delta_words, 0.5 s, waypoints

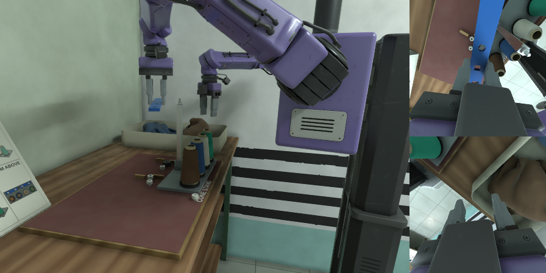R 20 155 1075, 0 100 0, -69 0 73, 50. L -141 80 777, 0 100 0, 99 0 12, 28. Base. Camera 341, 1 23 97, 100 -3 0

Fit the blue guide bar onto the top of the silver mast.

L right 41 up 27 away 67 cw 19 close 28 B500500500
